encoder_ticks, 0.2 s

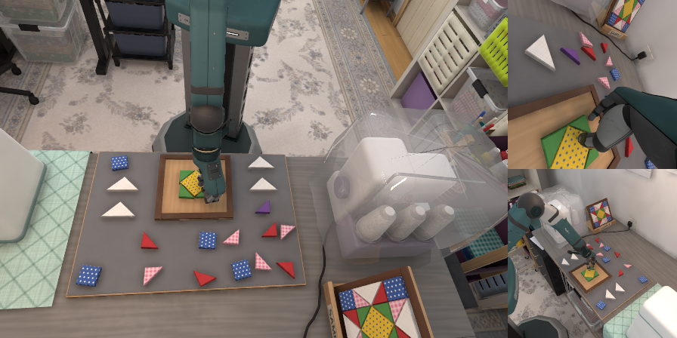R joints -18 50 107 0 -28, 556 160 49, -7 -32 -95, 73 63 -26, 17, tips 15 25 124, 15 69 126, 6 44 74. Torso joints 641. Base. Camera 937 280 782, -56 -1 -83, -23 96 14
1842,2613,3261,2046,1728,17,15,25,124,15,69,126,6,44,74,641,0,0,2048

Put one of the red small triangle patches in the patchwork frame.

1849,2596,3251,2075,1745,20,15,22,124,15,71,126,7,44,73,642,0,0,2048
